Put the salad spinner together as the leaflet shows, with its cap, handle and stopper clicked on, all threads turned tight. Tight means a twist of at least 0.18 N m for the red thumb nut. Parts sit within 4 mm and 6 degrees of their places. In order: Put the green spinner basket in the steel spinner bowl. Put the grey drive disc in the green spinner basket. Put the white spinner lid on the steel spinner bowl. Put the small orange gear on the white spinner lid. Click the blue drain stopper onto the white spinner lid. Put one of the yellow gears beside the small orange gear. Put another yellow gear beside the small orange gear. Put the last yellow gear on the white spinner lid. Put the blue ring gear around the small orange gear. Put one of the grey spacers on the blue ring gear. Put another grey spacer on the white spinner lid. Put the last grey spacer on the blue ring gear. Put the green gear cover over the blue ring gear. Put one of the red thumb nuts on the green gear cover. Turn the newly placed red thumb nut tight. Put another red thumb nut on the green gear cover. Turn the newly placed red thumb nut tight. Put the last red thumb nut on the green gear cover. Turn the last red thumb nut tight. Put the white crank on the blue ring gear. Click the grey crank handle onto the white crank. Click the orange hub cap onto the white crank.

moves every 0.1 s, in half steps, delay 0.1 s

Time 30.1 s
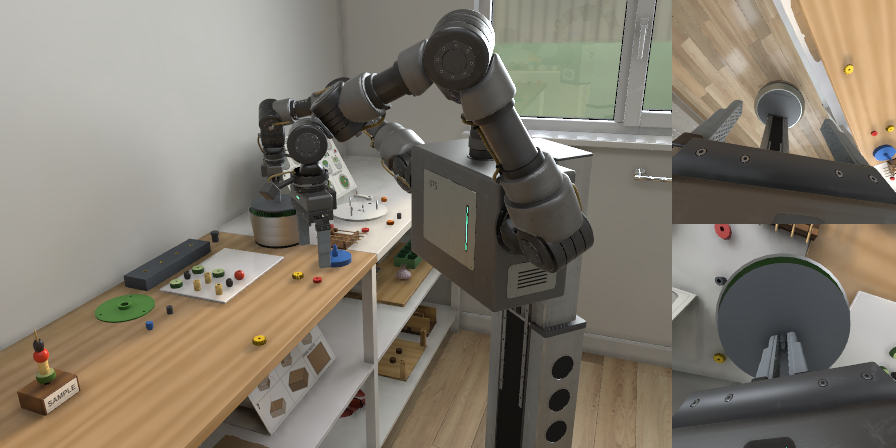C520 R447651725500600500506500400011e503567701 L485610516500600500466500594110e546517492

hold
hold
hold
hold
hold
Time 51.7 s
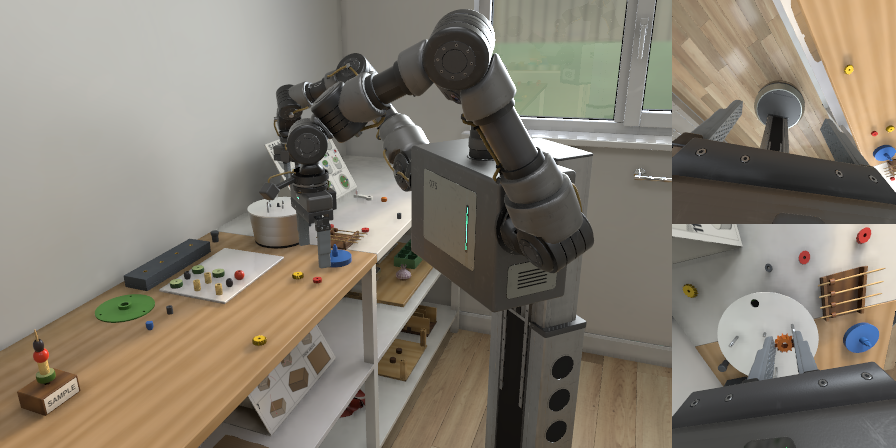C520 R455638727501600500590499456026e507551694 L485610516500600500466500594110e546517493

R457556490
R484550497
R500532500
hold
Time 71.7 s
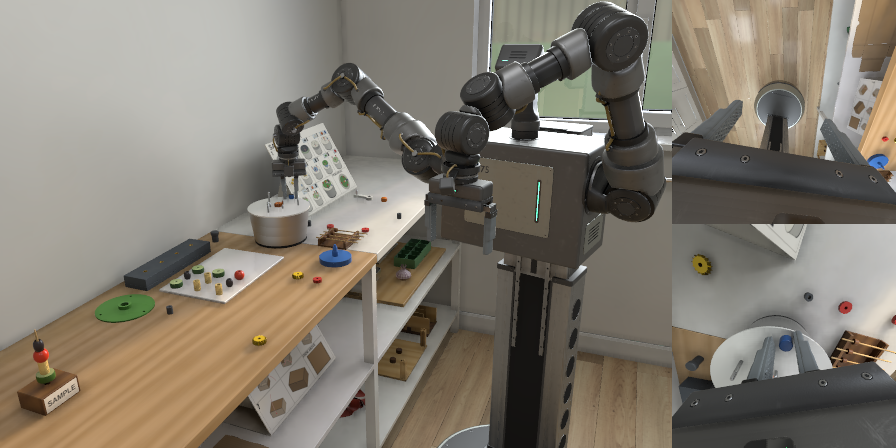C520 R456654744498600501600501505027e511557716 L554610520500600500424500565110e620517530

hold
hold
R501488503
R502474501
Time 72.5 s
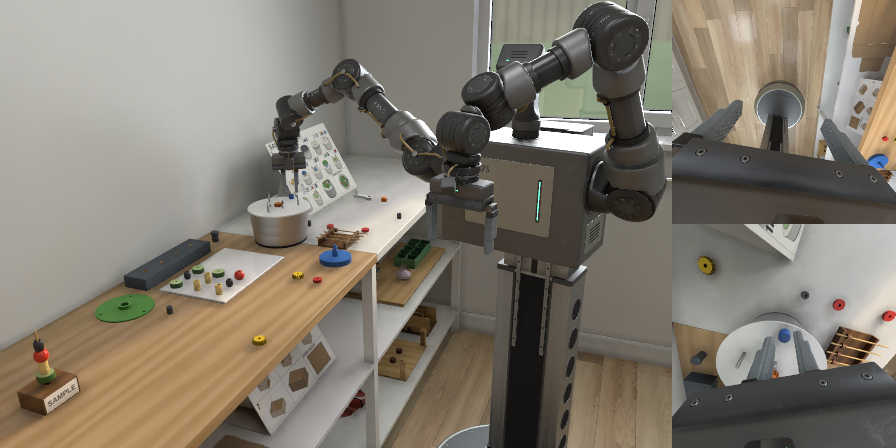C520 R457647744500600500600500505027e511553714 L554610520500600500424500565110e620517530

hold
R500502500500500500473
hold
hold
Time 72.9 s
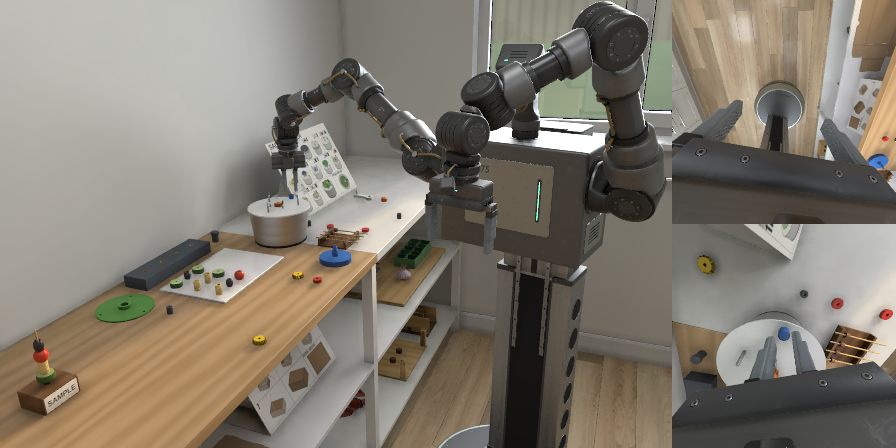C520 R456647744500600500600500505008e511553714 L554610520500600500424500565110e620517530

hold
hold
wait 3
R502504501
R502510501
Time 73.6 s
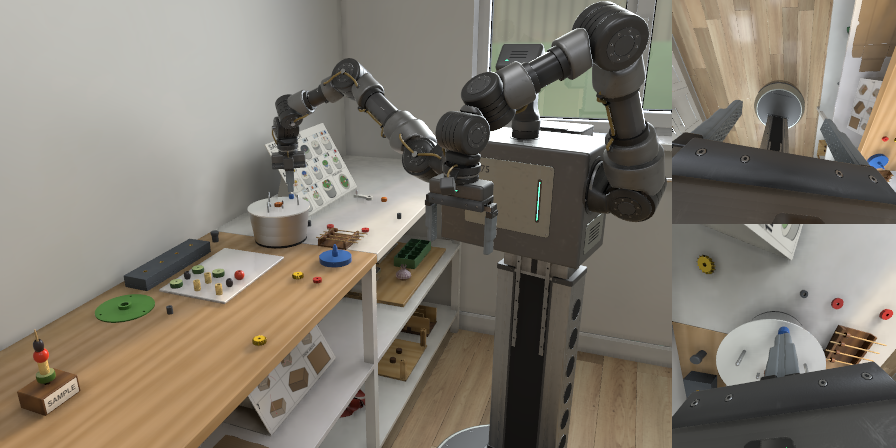C520 R456647744500600500600500505000e511554714 L554610520500600500424500565110e620517530

R500514500
R500512500
R500508500
R502504501
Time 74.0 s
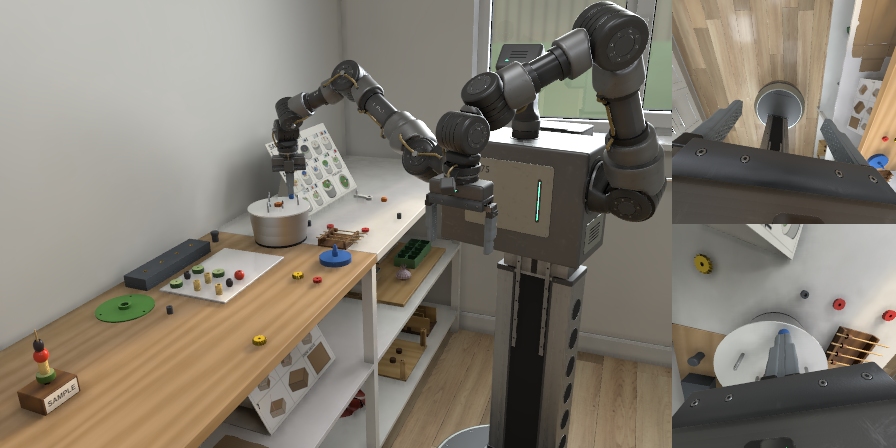C520 R456650744500600500600500505000e510555715 L554610520500600500424500565110e620517530

R503506499
R503510499
R501514498
R500518500
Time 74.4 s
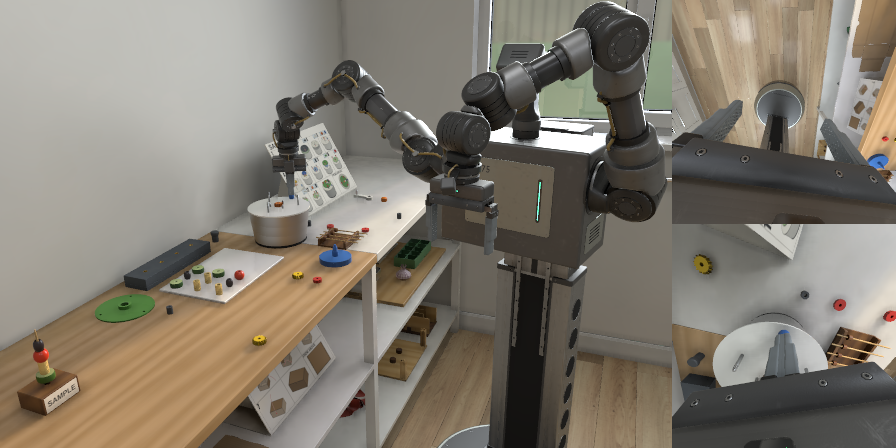C520 R457650744500600500600500505000e510555715 L554610520500600500424500565110e620517530

R500524500
R500528500
R500534500
R500538500
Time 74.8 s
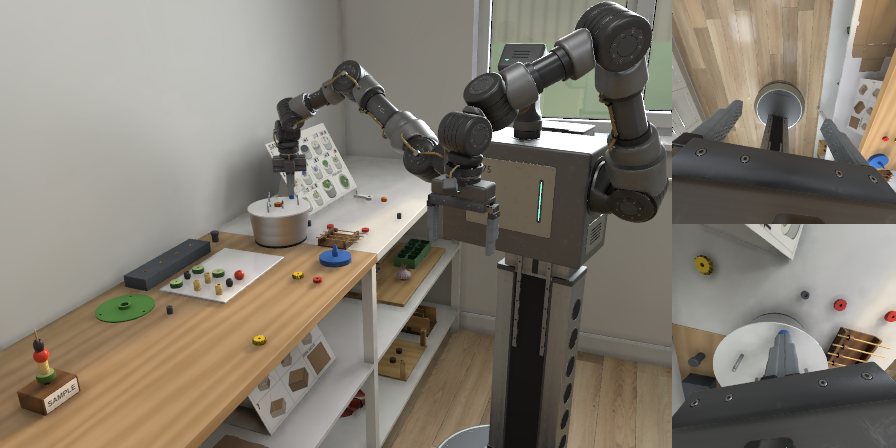C520 R457650744499600501600501505000e510556715 L555611520500600500424499565110e619517530

hold
hold
hold
R500524500
R500510500
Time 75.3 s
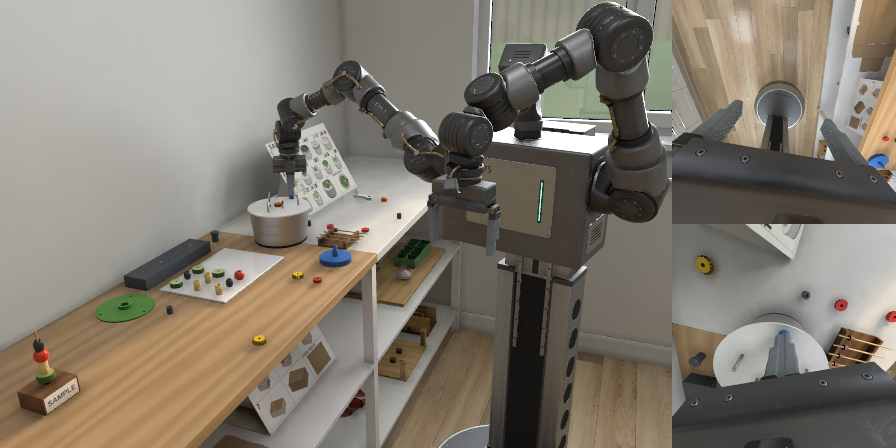C520 R457650744499600501600501505000e511556715 L555611519500600500424499565110e619517530

R500496500
R500486500
R500484500
R503488499
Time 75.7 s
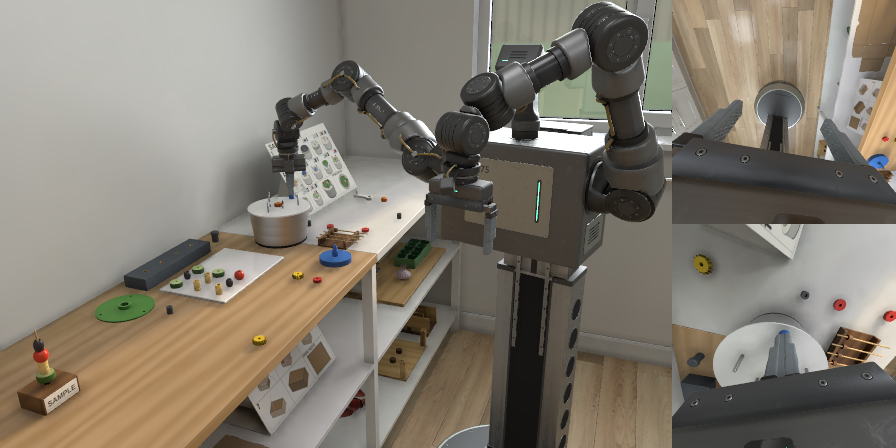C520 R456649744500600500600500505000e511554714 L554610521500600500424500565110e620517530

hold
hold
hold
hold
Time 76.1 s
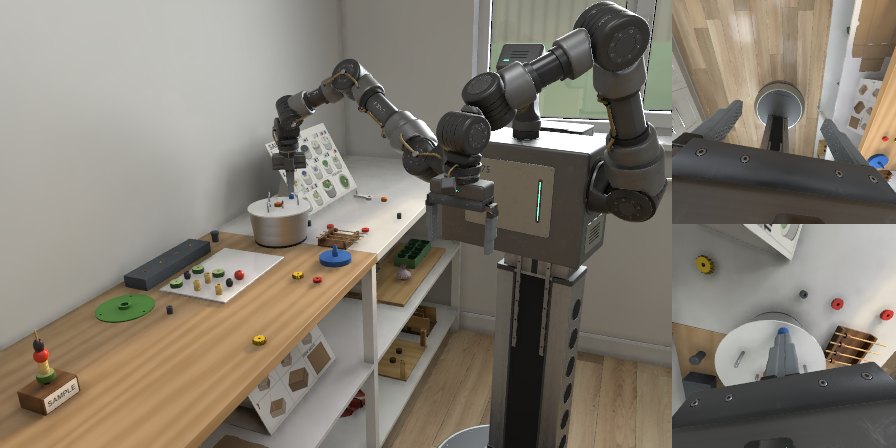C520 R457648744500600500600500505000e511554714 L554610520500600500424500565110e620517530

R501482498
R502462496500498500510
R502436486500488500500
R503430469500478500518
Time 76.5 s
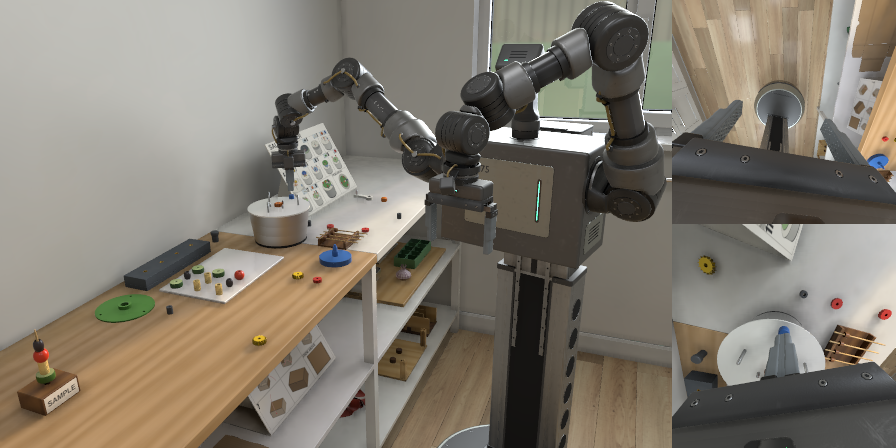C520 R457644744501600500600500506000e511550712 L554610520500600500424500565110e620517530

R507450435500470500500
R509482406500466500510
R510506388498464499500
R509512386498464499509
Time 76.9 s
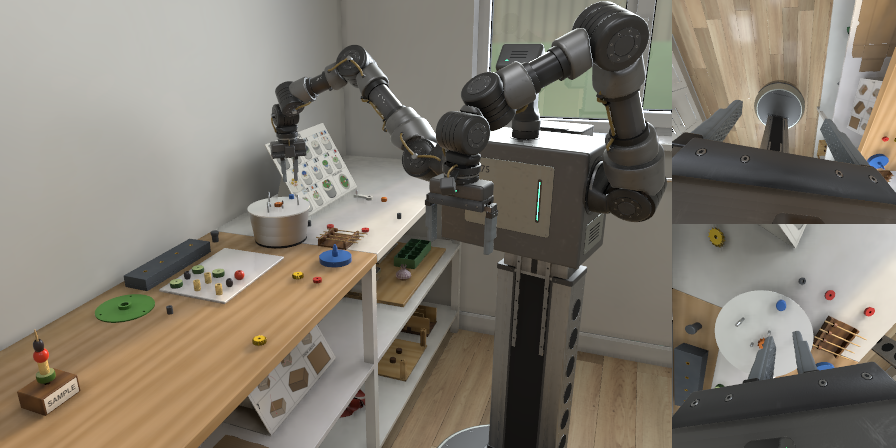C520 R458636730500600500597500526028e516541708 L554610520500600500424500565110e620517530

R510518384498464499500
R509522386499464502509
R511528387500462500500
R510532388500462500500
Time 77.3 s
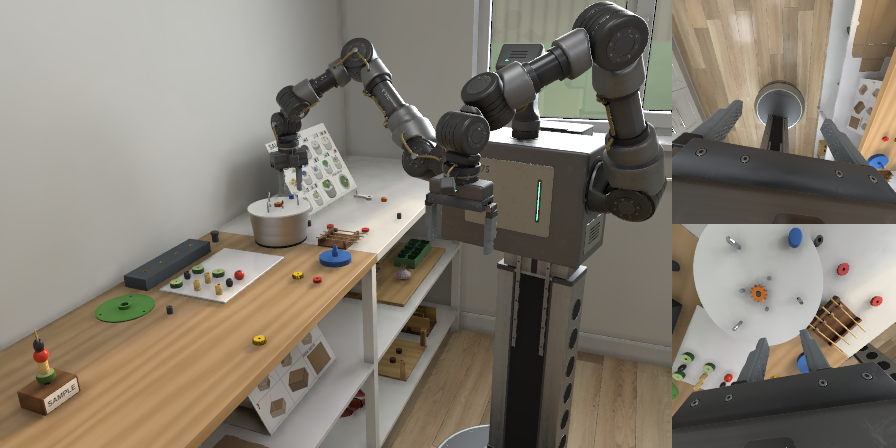C520 R460640708500600500587500549046e517539706 L554610520500600500424500565110e619517530

R509538390498464499500
R508544392498464499500
R508548397498464499500
R509550395498464499500
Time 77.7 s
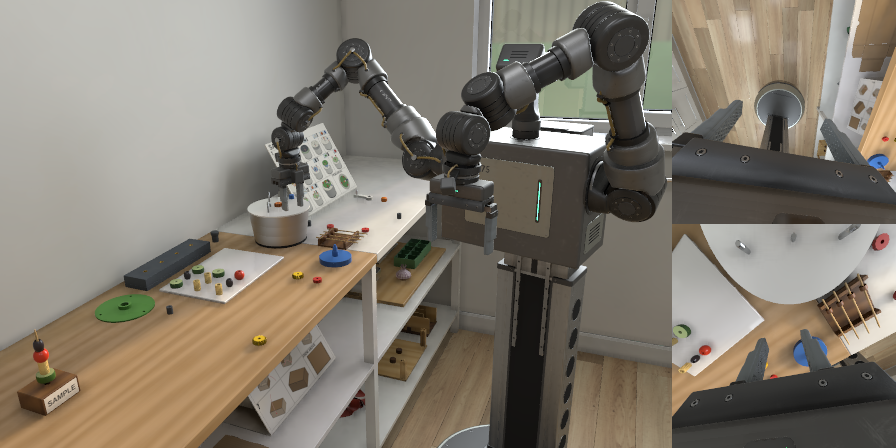C520 R462647687501600500573499569046e509541702 L554610520500600500424500565110e620517530

R509550395497464501500
R509548395500464500500
R510548397500464500500
R510550399500464500500e429538458
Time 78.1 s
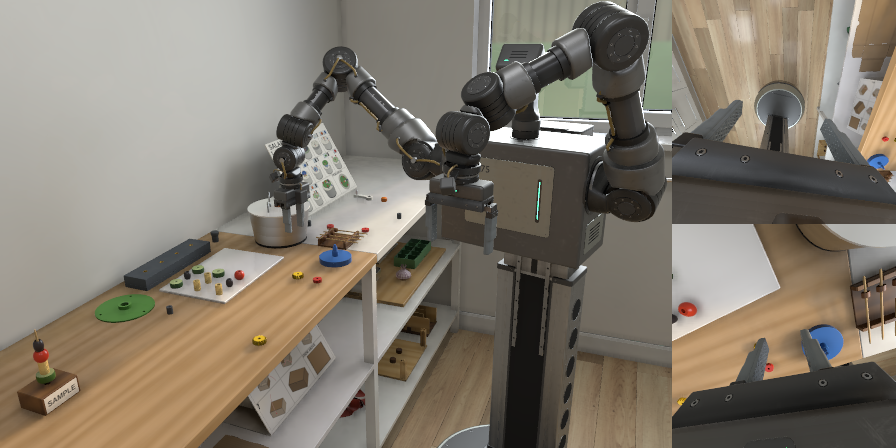C520 R464657666501600500553499584046e497547697 L554610520500600500424500565110e620517530

R507552405497466501500e430544456
R507554416498468499500
R505550445498478499500
R503544473500488500500
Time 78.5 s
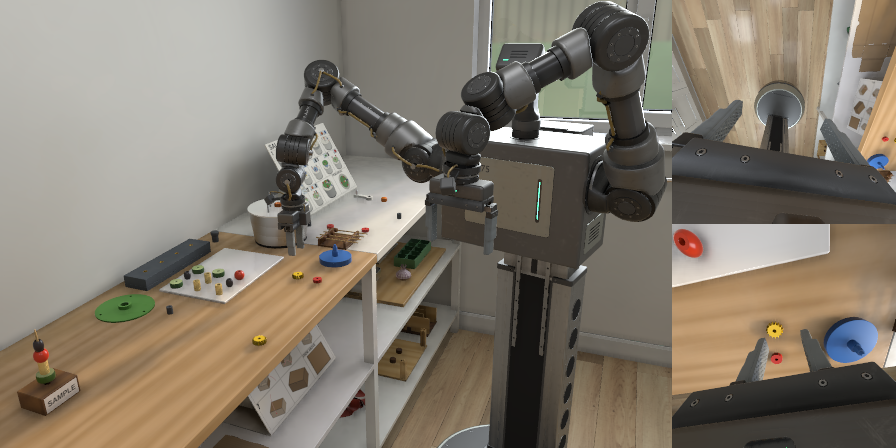C520 R465667649501600500533499594046e484556689 L554610520500600500424500565110e619517530

R501526494499496502500
hold
hold
hold
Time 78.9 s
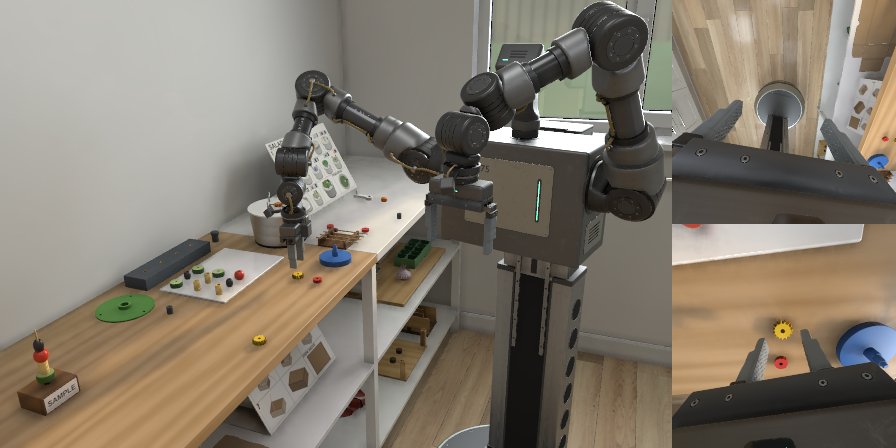C520 R466672647500600500530500595046e482559688 L554610520500600500424500565110e619517530

hold
R501510498500502500500
R499520497
R499536497500504500500
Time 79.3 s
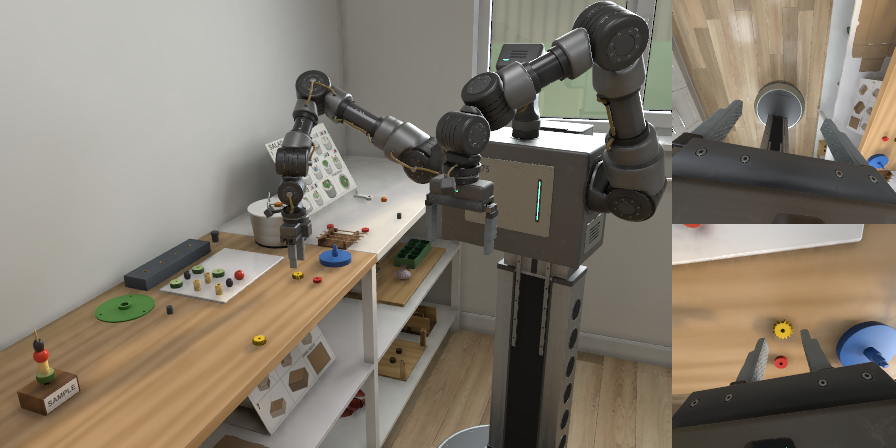C520 R466673647500600500531500595046e481560688 L554610520500600500424500565110e619517530

R498542499500504500500
R500540500
R500530500
R500516500
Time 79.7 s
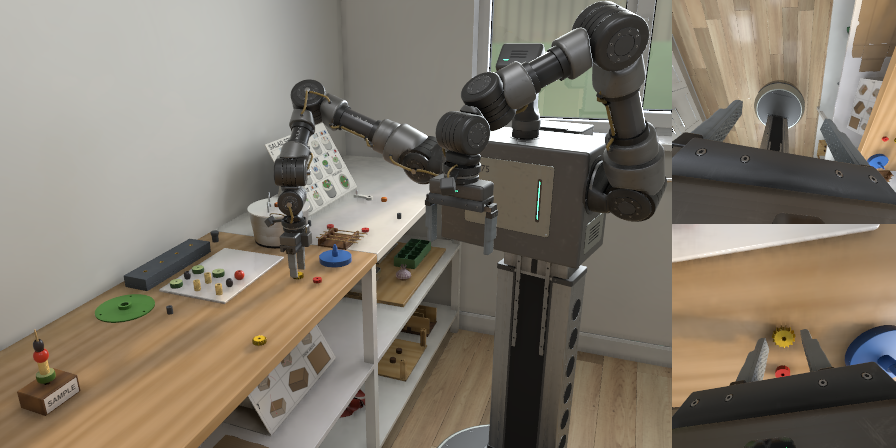C520 R465680647501600500533500594046e478567688 L554610520500600500424500565110e619517530

R500506500
hold
R502500501500500500460
R500500500500500500460
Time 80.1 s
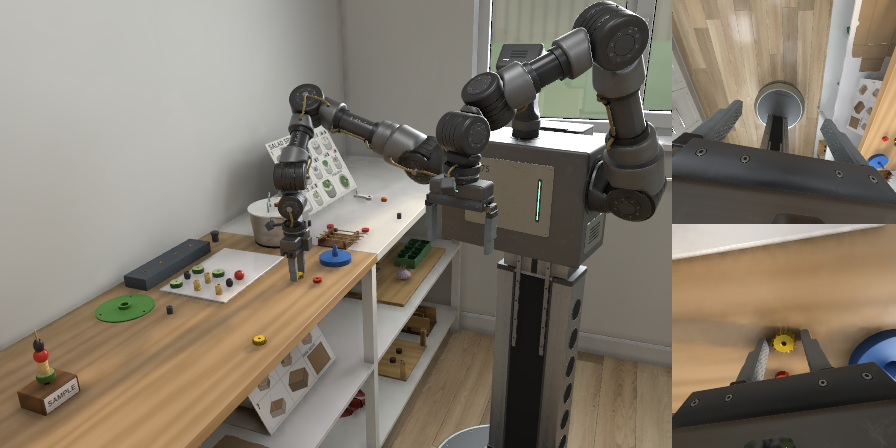C520 R465682647501600500533500594046e478568688 L554610520500600500424500565110e619517530

R500500500500500500460
R501498498500500500467
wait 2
R500500500
hold
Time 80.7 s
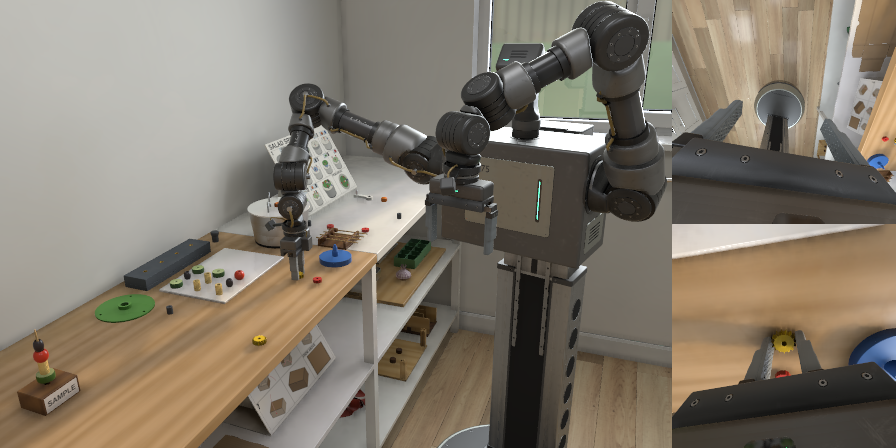C520 R465682647501600500533500595031e478568688 L554610520500600500424500565110e619517530

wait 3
R500482500
R500460500
R500428500
R500406504500498500500e546418501
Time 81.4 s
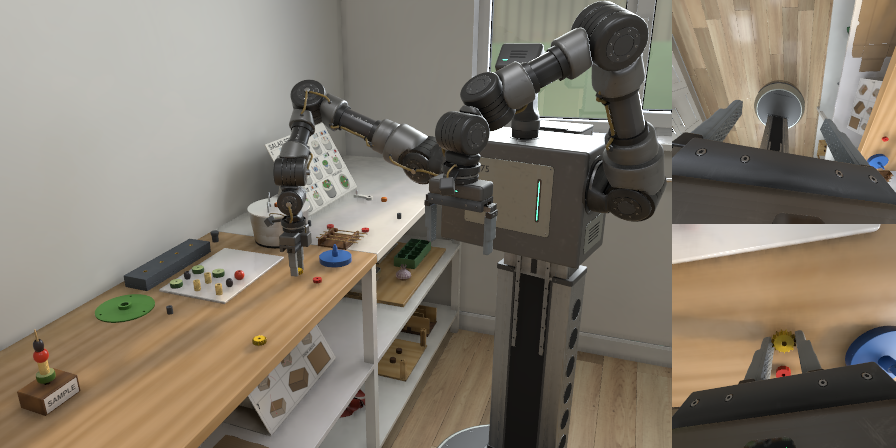C520 R465675647501600500533500595031e481562688 L554610520500600500424500565110e619517530

R492398527500492500500
R485410554500488500500
R476430584500486500500
R468448602500486500500
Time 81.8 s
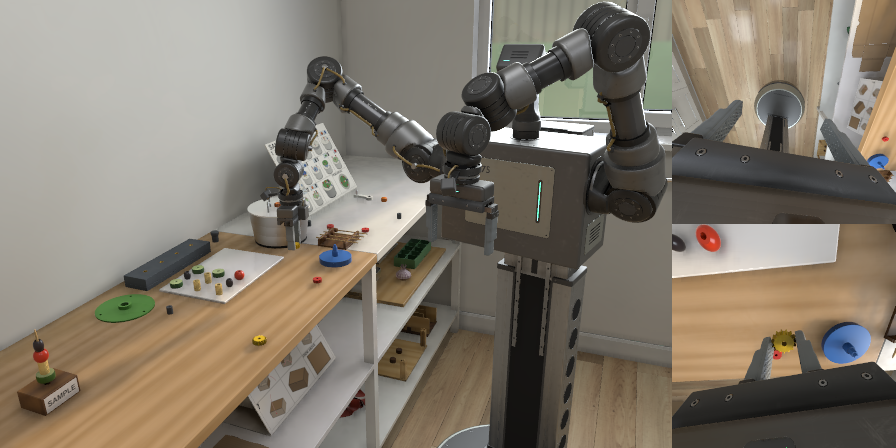C520 R463657655500600500526500596031e493548693 L554610520500600500424500565110e620517530

R465456609501486498500
R466456607502486501500
R466454607502486501500
R468452608502486501500
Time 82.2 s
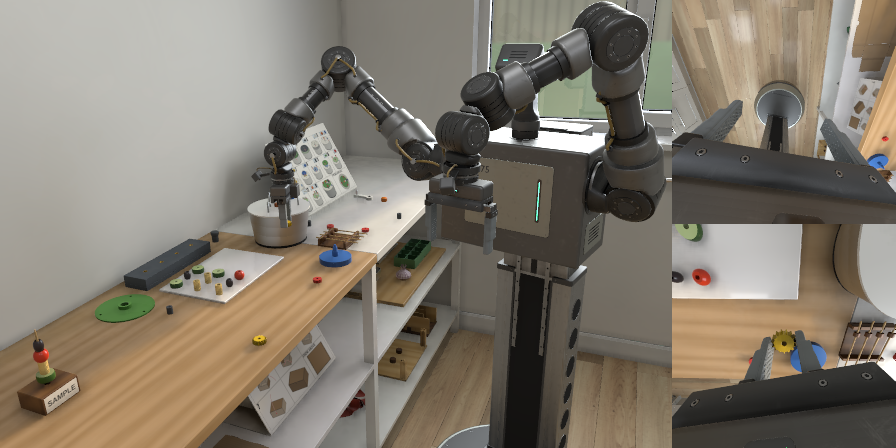C520 R456649677500600500517500599031e503543699 L554610520500600500424500565110e620517530

R467454610500486500500
R467458610500486500500
R464466611502486501500
R464474611502484501500
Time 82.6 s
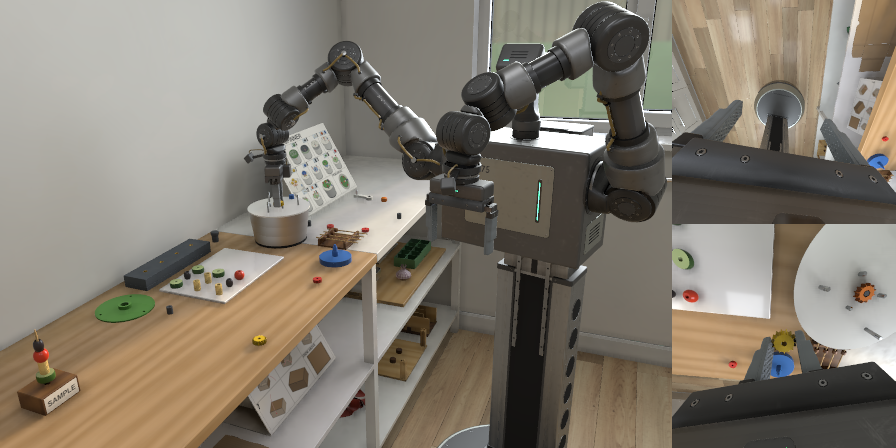C520 R449641698500600499508501600031e507540700 L554610520500600500424500565110e620517530

R463480613502484501500
R466488612502486501500
R471514594502488501500
R479542572500488500500
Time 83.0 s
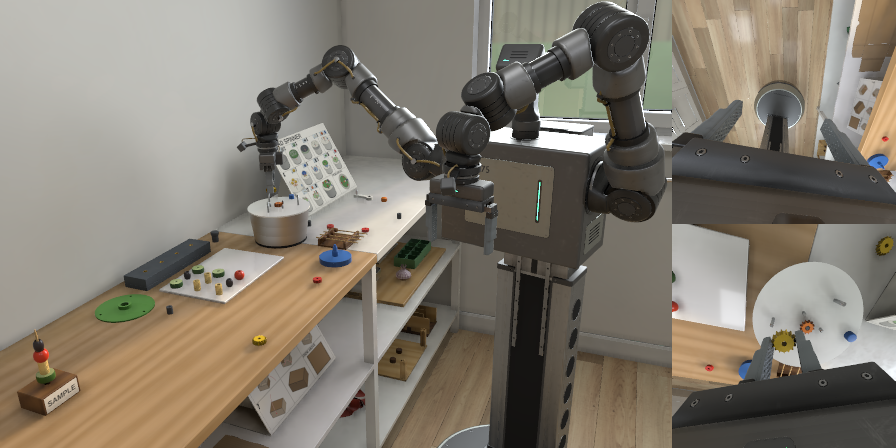C520 R442639719500600500498500600031e502545700 L554610520500600500424500565110e620517530

R487556540
R493552516
R499532502502500501500
R502514496
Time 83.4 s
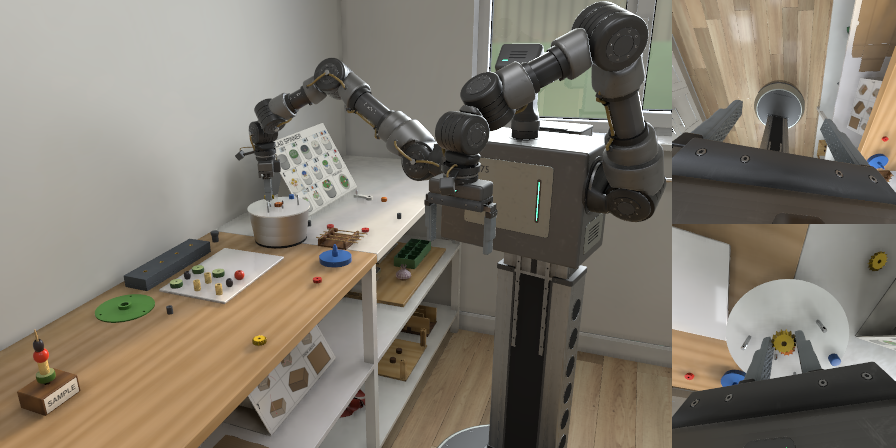C520 R440648724501600500494500600031e498552702 L554610520500600500424500565110e620517530

hold
hold
hold
hold
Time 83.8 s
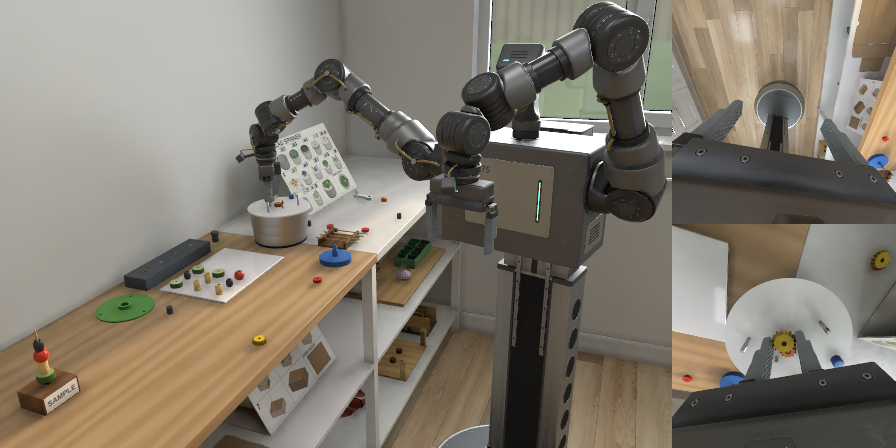C520 R440649724500600500495500600031e498552702 L554610520500600500424500565110e620517530

R502500501
R502502501500496500500
R502506501
R502512501
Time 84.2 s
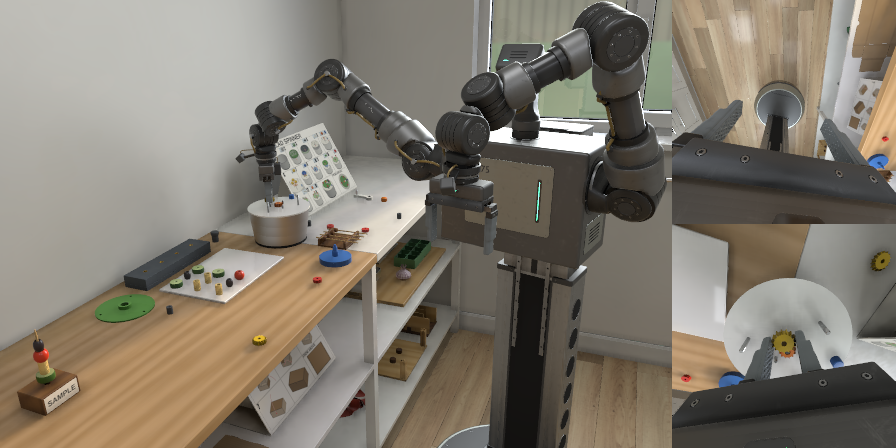C520 R440649724500600500493500600031e498552702 L554610520500600500424500565110e620517530

R500514500
R501514498
R501512498
R501512498
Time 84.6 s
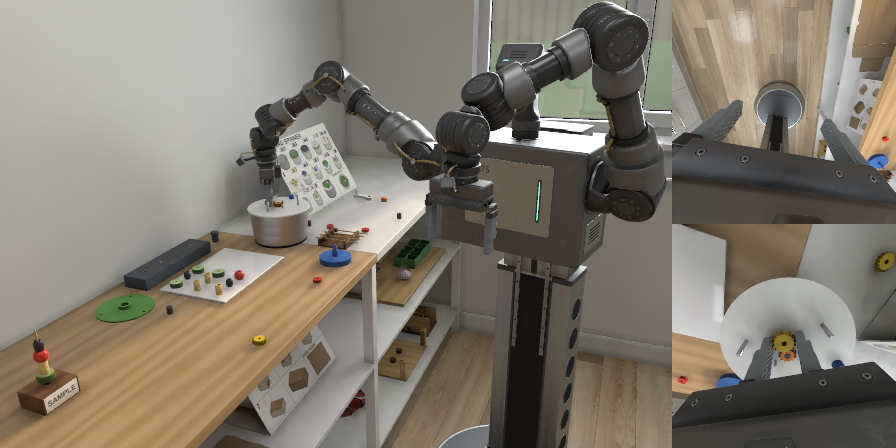C520 R440652724500600500493500600031e497553703 L554610520500600500424500565110e620517530

R500512500
R500510500
hold
hold
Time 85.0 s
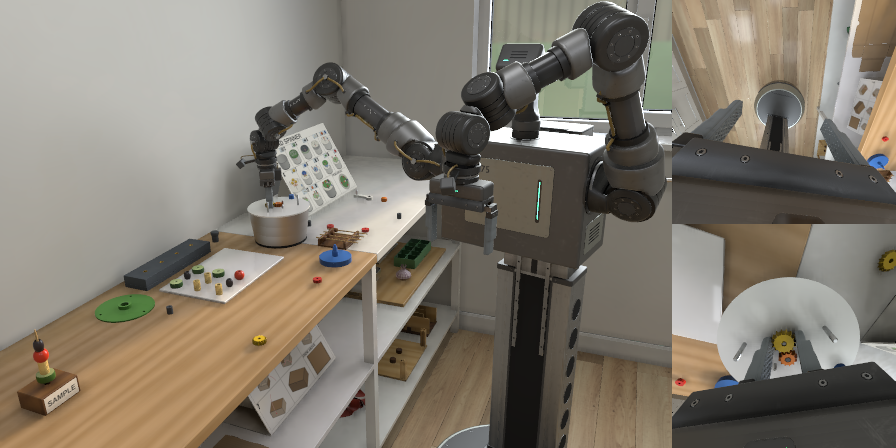C520 R440653724500600500493500600031e497554703 L554610520500600500424500565110e620517530

R500502500500500500511
hold
hold
hold
hold
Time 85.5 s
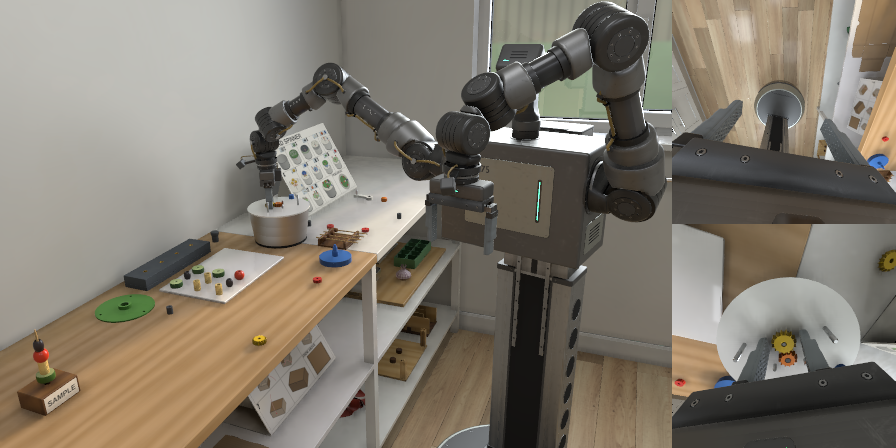C520 R440654724500600500493500600042e497555703 L554610520500600500424500565110e620517530

hold
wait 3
R500482500
R501462498
R501436498500504500500
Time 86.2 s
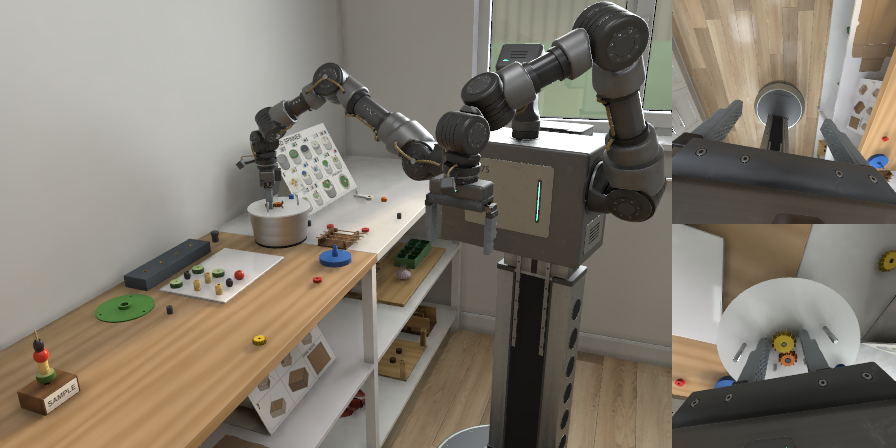C520 R440652724500600500493500600042e497553703 L554610520500600500424500565110e620517530

R501424492500512500503
R499432473500524500500
R495456452500532500500
R492482435500538500500
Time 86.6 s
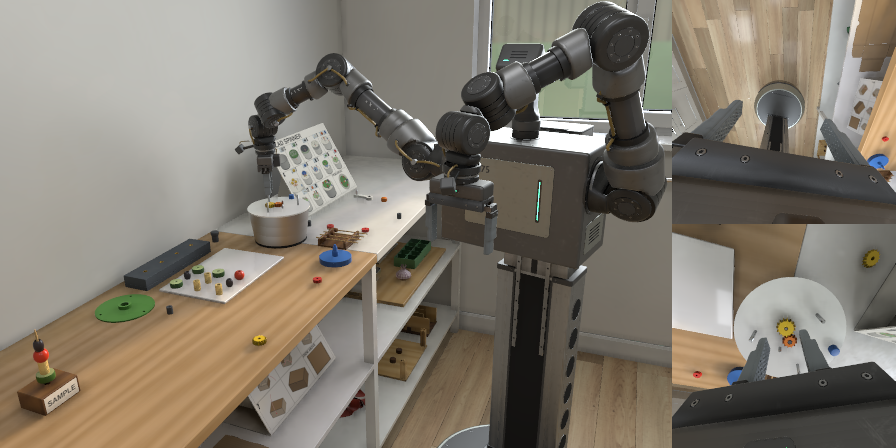C520 R440639721500600500503500600045e500546699 L554610520500600500424500565110e620517530

R489498430500540500500
R490508428500540500500
R491510426500540500500
R491514426500540500500
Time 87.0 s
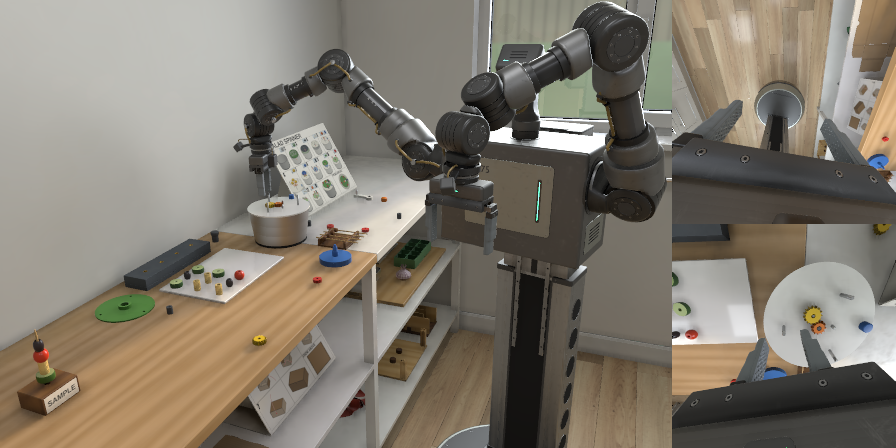C520 R438639707500600500530500595045e499546698 L554610520500600500424500565110e620517530

R492516429498540499500
R491518431498538499500
R491518437500536500500
R494514449500530500500
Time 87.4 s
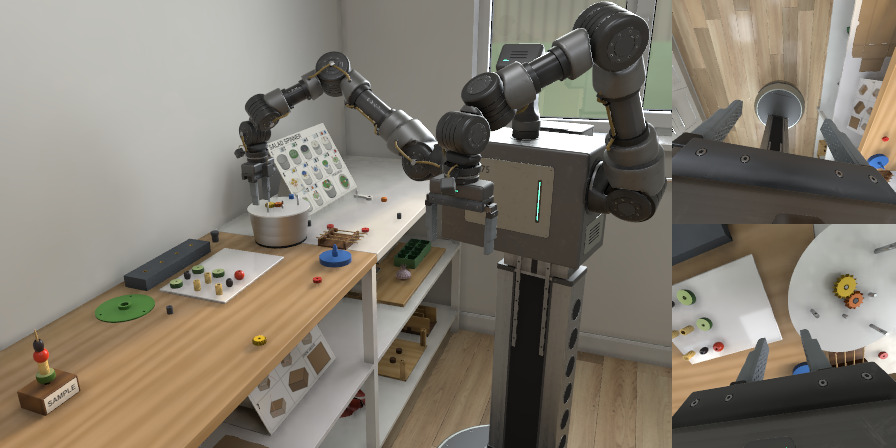C520 R437642694500600500554500584045e496548697 L554610520500600500424500565110e620517530

R496510463500520500500
R499506482500510500500
R501502494
hold
